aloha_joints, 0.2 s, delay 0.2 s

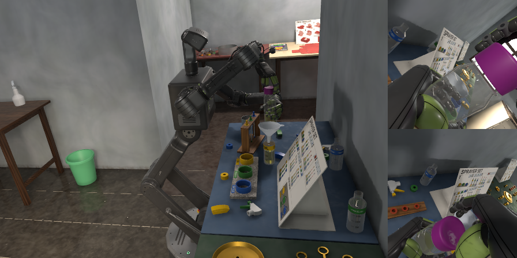R joints 125 -13 -96 81 102 -114 141, 389 84 1118, 1 -1 -100, 57 -82 2, 84, tips 16 -3 124, 24 96 125, 7 96 126, -10 41 60, -22 40 54. L joints 29 41 -33 104 128 -60 19, 372 48 1020, -65 -76 -3, -76 65 3, 25, tips 14 -13 123, 22 -60 127, 4 -47 124, -13 -54 120, -29 -71 109. Torso joints 405. Base. Camera 392 -1496 1642, -23 88 -41, 97 20 -11
[0.509, 0.711, -0.583, 1.820, 2.238, -1.040, 0.328, 0.26, 0.014, -0.013, 0.123, 0.022, -0.060, 0.127, 0.004, -0.047, 0.124, -0.013, -0.054, 0.120, -0.029, -0.071, 0.109, 2.174, -0.221, -1.672, 1.408, 1.788, -1.990, 2.458, 0.87, 0.016, -0.003, 0.124, 0.024, 0.096, 0.125, 0.007, 0.096, 0.126, -0.010, 0.041, 0.060, -0.022, 0.040, 0.054, 0.405, 0.000, 0.000, 0.000]

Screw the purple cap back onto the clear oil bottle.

[0.512, 0.712, -0.584, 1.822, 2.235, -1.039, 0.331, 0.10, 0.017, -0.050, 0.115, 0.019, -0.029, 0.114, 0.005, -0.043, 0.122, -0.013, -0.053, 0.120, -0.029, -0.070, 0.109, 2.166, -0.181, -1.645, 1.463, 1.759, -1.949, 2.386, 0.85, 0.015, -0.002, 0.124, 0.024, 0.095, 0.126, 0.006, 0.095, 0.126, -0.010, 0.039, 0.064, -0.021, 0.039, 0.060, 0.405, 0.000, 0.000, 0.000]
